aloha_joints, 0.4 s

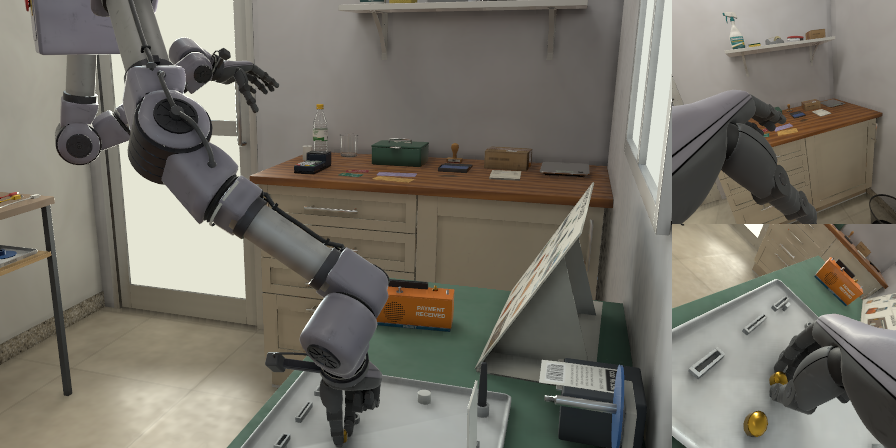R joints -6 45 48 99 -64 -112, 238 -557 20, 0 -1 -100, 56 83 0, 12, tips 15 34 124, 22 63 125, 5 60 125, -12 41 58, -27 38 54. L joints -15 9 140 -18 -62 56, 438 332 419, 62 -12 -77, -64 -65 -41, 96, tips 15 13 123, 26 -106 124, 5 -107 125, -16 -106 122, -40 -102 103. Torso joints 678. Base. Camera -118 -1329 550, 40 88 -26, 91 -41 -1
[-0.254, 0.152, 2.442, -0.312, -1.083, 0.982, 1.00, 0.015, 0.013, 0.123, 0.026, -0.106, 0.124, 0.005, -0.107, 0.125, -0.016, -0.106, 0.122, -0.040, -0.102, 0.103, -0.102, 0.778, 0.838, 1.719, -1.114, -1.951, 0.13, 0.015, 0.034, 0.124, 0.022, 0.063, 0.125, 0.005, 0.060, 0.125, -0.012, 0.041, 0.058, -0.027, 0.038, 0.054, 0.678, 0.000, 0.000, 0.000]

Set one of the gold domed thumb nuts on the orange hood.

[-0.253, 0.156, 2.442, -0.311, -1.084, 0.985, 1.00, 0.015, 0.013, 0.123, 0.026, -0.105, 0.124, 0.005, -0.107, 0.125, -0.016, -0.106, 0.122, -0.040, -0.102, 0.103, -0.257, 0.852, 1.102, 1.760, -1.072, -1.823, 0.00, 0.016, 0.047, 0.120, 0.021, 0.057, 0.123, 0.005, 0.052, 0.122, -0.011, 0.041, 0.057, -0.027, 0.039, 0.052, 0.678, 0.000, 0.000, 0.000]
